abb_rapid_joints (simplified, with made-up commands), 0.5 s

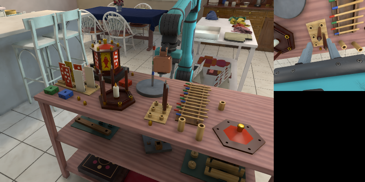R joints 0 9 90 0 81 0, 748 1 957, 0 0 -100, 0 100 0, 40. Camera 1522 172 1336, -79 -33 -51, -38 93 0
MoveAbsJ [-0.2,8.6,89.9,-0.1,81.1,0.2], v10, fine, tool0;
g_MoveTo 40.1;

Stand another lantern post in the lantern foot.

MoveAbsJ [-0.2,9.0,93.8,-0.1,76.9,0.3], v80, fine, tool0;
